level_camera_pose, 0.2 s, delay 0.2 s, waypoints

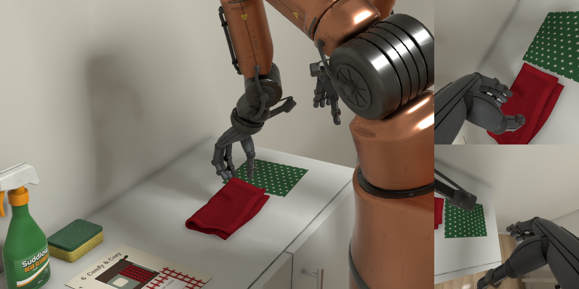R 220 527 1358, 0 100 0, -24 0 97, 81, tips 13 -10 103, 18 89 104, 3 90 105, -11 90 102. L 45 642 1314, 18 97 -14, 74 -22 -63, 34, tips 12 -16 104, 18 -63 105, 3 -63 105, -10 -63 102. Camera 726, 0 40 91, 100 0 0
R555632590500600500476500597081t500500500i500500500m500500500r500500500 L511660578518597486574478437034t500500500i500500500m500500500r500500500

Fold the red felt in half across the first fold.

R555631590 L507661573522597493592477469034i501500500m500499500
